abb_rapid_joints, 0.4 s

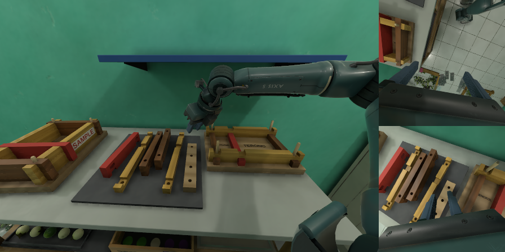R joints 136 53 -122 113 -85 62 46, 502 -217 1003, 50 11 -86, 21 -98 -1, 27. L joints 156 55 -129 76 -61 116 -95, 401 422 1156, 0 -1 -100, -94 34 0, 110. Torso joints 283. Base. Camera 113 -36 1239, 81 -34 -47, -39 -92 0
T_ROB_R: MoveAbsJ [135.6,52.7,-122.4,113.3,-85.4,62.5,45.8], vmax, fine, tool0;
T_ROB_R: g_MoveTo 27.3;
T_ROB_L: MoveAbsJ [155.8,55.5,-129.2,76.4,-61.3,115.6,-94.5], vmax, fine, tool0;
T_ROB_L: g_MoveTo 110.0;
Set_torso [282.9];
Set_base [0.0,0.0,0.0];

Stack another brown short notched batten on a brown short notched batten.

T_ROB_R: MoveAbsJ [128.9,22.6,-120.3,93.7,-86.7,69.6,81.1], vmax, fine, tool0;
T_ROB_L: MoveAbsJ [155.8,55.5,-129.2,76.4,-61.3,115.7,-94.5], vmax, fine, tool0;
Set_base [0.0,0.1,0.0];
